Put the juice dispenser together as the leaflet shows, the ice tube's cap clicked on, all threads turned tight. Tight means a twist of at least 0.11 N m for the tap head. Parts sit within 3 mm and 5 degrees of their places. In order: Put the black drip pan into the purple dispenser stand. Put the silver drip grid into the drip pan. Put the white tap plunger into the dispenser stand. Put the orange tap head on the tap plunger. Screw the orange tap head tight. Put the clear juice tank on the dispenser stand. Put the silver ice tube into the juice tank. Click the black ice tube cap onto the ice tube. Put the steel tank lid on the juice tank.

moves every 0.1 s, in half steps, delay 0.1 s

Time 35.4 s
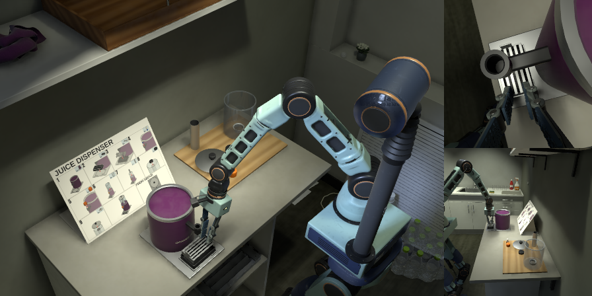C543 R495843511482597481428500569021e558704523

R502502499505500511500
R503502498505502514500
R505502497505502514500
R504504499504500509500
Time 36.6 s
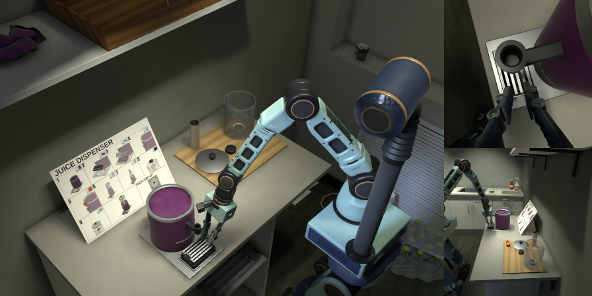C543 R496845510475596489428489569021e559703519

R496508505487500487500
R495514506490500490500
R497516502495500496500
R500514500
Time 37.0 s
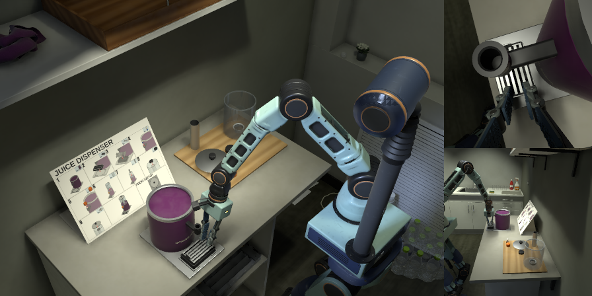C543 R495848511481597482428499569021e556707524

R498510501
R497506499
R496502498
hold
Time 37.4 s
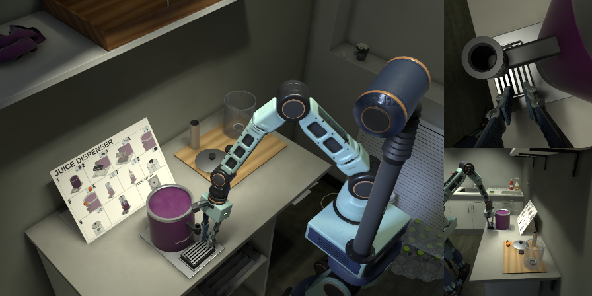C543 R494849511481597482428499569021e555708525

hold
hold
R500502500500500500510
hold
hold
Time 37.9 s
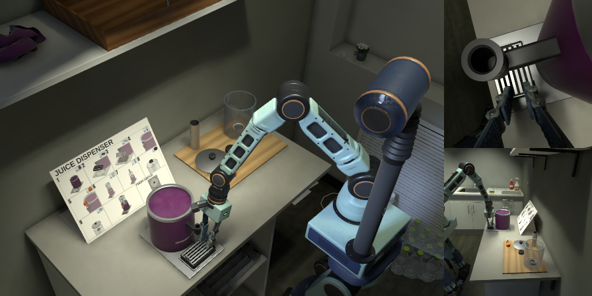C543 R494849511481597482428499569026e555708525

hold
R503490501
R505472504
R514462520500502500500
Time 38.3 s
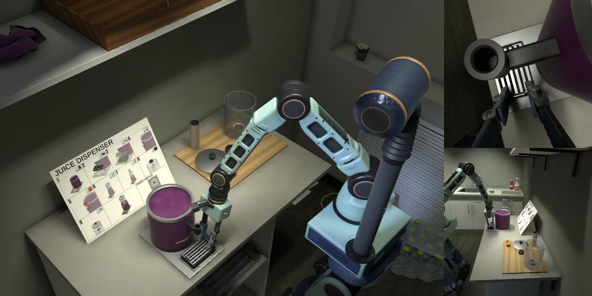C543 R495848511481597482428499569031e555707524

R526462545502504499500
R529470570502510499500e535474515
R523478586501516497500
R517486592501518494500
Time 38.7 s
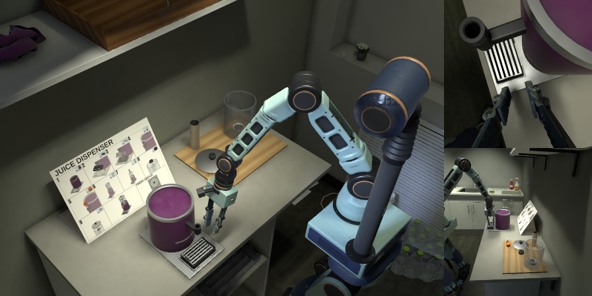C543 R500840525481597484433499574031e564701528

R515490596504520495500
R517488595502520496500
R517488595502520496500
R516488601502522496500
